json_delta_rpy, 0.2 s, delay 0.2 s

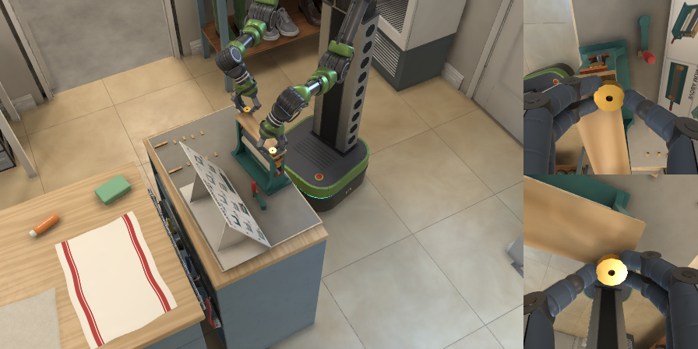R 629 121 1108, 0 -1 -100, 28 -96 1, 20, tips 0 -20 144, 12 17 145, -12 18 146. L 705 342 1109, -1 1 -100, 92 -39 -1, 19, tips 0 19 144, 12 -17 145, -12 -18 145. Base. Camera 1570 1249 2571, -41 -46 -79, -73 68 -2

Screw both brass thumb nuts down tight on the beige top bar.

{"right": {"position": {"x": 0.6, "y": -0.2, "z": 0.0}, "rotation": {"roll": 0.1, "pitch": -0.3, "yaw": -18.4}, "grip": 0.04, "thumb": {"thumb_x": 0.0, "thumb_y": -6.1, "thumb_z": 2.9}, "index": {"index_x": 0.0, "index_y": 5.2, "index_z": 1.2}, "middle": {"middle_x": 0.0, "middle_y": 5.5, "middle_z": 1.9}}, "left": {"position": {"x": -0.2, "y": -0.5, "z": 0.1}, "rotation": {"roll": -0.2, "pitch": 0.0, "yaw": -18.8}, "grip": 0.03, "thumb": {"thumb_x": 0.0, "thumb_y": 4.3, "thumb_z": 1.2}, "index": {"index_x": 0.0, "index_y": -3.3, "index_z": 2.0}, "middle": {"middle_x": 0.0, "middle_y": -3.0, "middle_z": 1.1}}}
